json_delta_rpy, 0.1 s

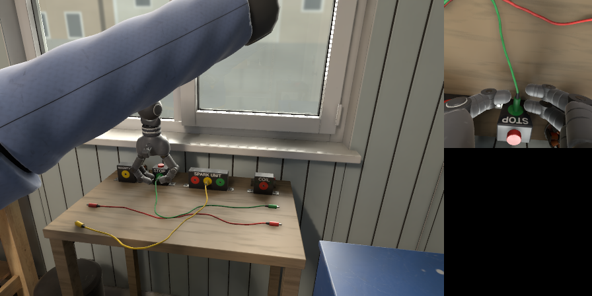R 712 -469 32, 6 -1 -100, 26 97 0, 23, tips 0 -24 160, 15 22 160, -15 22 160. Base. Camera -171 -557 467, 93 -15 -34, -15 -99 2

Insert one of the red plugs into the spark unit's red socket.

{"arm": {"index": {"index_x": 0.0, "index_y": -1.4, "index_z": -0.6}}}
